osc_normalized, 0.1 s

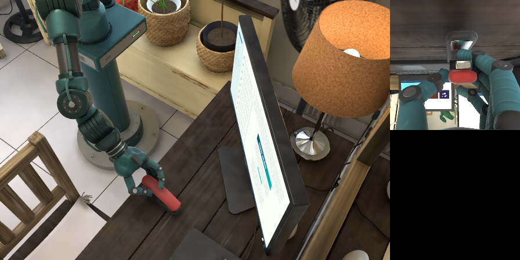R 691 -433 79, 71 0 -71, 0 100 0, 25, tips 0 -18 142, 35 11 144, 12 22 146, -12 29 148, -35 9 143. Camera 1079 -766 1093, -32 47 -82, 82 57 0

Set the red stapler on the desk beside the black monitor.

[-0.006, 0.027, 0.001, 0.004, -0.004, 0.007, 0.83, 0.000, 0.000, 0.000, 0.000, 0.000, 0.000, 0.000, 0.000, 0.000, 0.000, 0.000, 0.000, 0.000, 0.000, 0.000]
